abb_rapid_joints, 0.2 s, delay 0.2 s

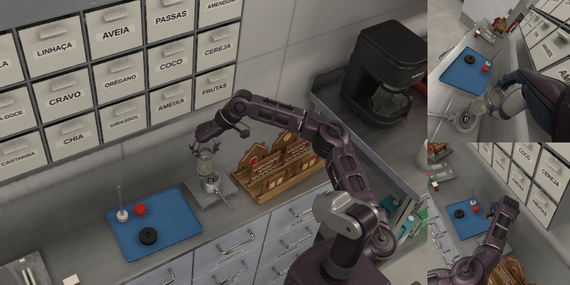R joints 101 27 -95 66 119 -62 -35, 599 -40 194, 1 0 -100, 35 94 1, 36, tips 12 15 104, 21 64 106, 5 63 105, -8 35 47, -18 34 43. Torso joints 705. Base. Camera -207 556 1322, 54 -42 -73, -56 -83 6
MoveAbsJ [101.0,26.7,-94.8,65.7,118.8,-62.3,-34.8], vmax, fine, tool0;
g_MoveTo 36.2;
Set_thumb [12.2,14.6,104.4];
Set_index [20.5,63.6,105.6];
Set_middle [5.1,63.1,105.3];
Set_ring [-8.3,35.2,47.2];
Set_little [-18.3,34.4,42.7];
Set_torso [704.7];
Set_base [0.0,0.0,0.0];

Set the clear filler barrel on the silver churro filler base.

MoveAbsJ [97.1,25.1,-89.9,54.4,124.3,-75.3,-58.4], vmax, fine, tool0;
g_MoveTo 21.5;
Set_thumb [13.8,37.4,98.5];
Set_index [19.0,51.2,103.3];
Set_middle [4.9,51.7,102.0];
Set_ring [-8.4,35.3,46.9];
Set_little [-18.0,34.4,42.7];
